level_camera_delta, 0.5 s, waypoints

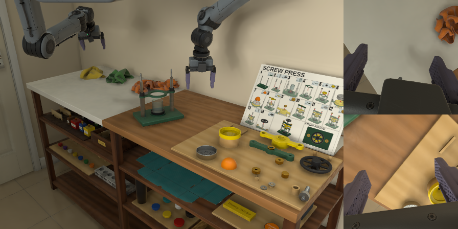R 115 431 1299, -1 99 12, 100 0 6, 94. L -414 328 1654, -2 83 56, 100 -3 7, 94. Base. Camera 648, -1 40 92, 100 2 0

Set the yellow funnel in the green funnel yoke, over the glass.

R600596365486505499500 L500500500 B500500500
